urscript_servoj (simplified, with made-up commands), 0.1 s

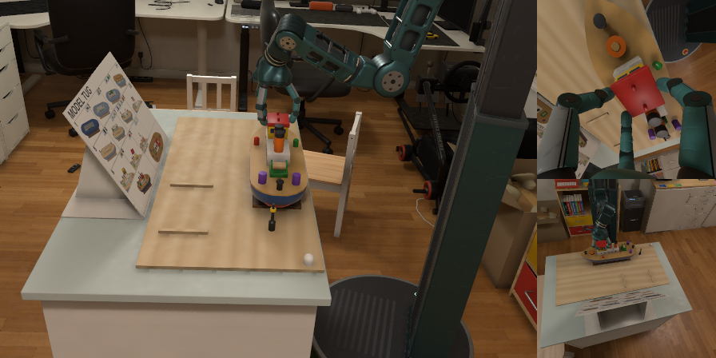R joints -20 6 112 -33 -97 -127, 425 72 165, -2 4 -100, -74 67 4, 59, tips 0 -29 152, 49 28 154, -25 14 153. Torso joints 786. Base. Camera 105 1292 716, 21 -84 -51, -96 -28 6
servoj([-0.3555, 0.1080, 1.9586, -0.5712, -1.6963, -2.2220])
rq_move(153)
set_thumb([0.000, -0.029, 0.152])
set_index([0.049, 0.028, 0.154])
set_middle([-0.025, 0.014, 0.153])
set_torso([0.786])
set_base([0.000, 0.000, 0.0000])

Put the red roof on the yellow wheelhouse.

servoj([-0.3559, 0.1049, 1.9571, -0.5713, -1.6910, -2.2196])
rq_move(117)
set_thumb([0.000, -0.040, 0.151])
set_index([0.062, 0.035, 0.152])
set_middle([-0.032, 0.018, 0.152])
set_base([0.000, 0.000, 0.0002])
